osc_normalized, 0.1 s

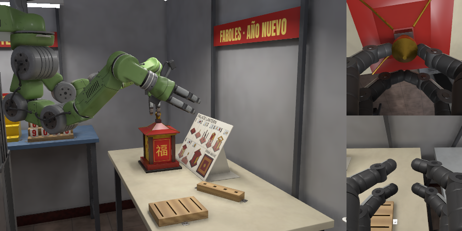R 547 -447 436, 87 0 -50, 0 -100 0, 18, tips 18 -17 147, 18 17 146, -18 17 146, -18 -17 147. L 639 276 296, 0 0 -100, -21 -98 0, 25, tips 19 20 145, 18 -20 146, -18 -4 141, -18 5 141. Base. Camera 136 -1402 576, 34 93 -17, 94 -34 -2

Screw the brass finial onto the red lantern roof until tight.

[0.000, 0.000, 0.000, 0.000, 0.000, 0.000, 0.72, 0.000, 0.000, 0.000, 0.000, 0.000, 0.000, 0.000, 0.000, 0.000, 0.000, 0.000, 0.000, 0.015, 0.019, 0.000, 0.000, 0.001, -0.322, 0.84, 0.000, 0.000, 0.000, 0.000, 0.000, 0.000, 0.000, 0.000, 0.000, 0.000, 0.000, 0.000, 0.000, 0.000, 0.000]
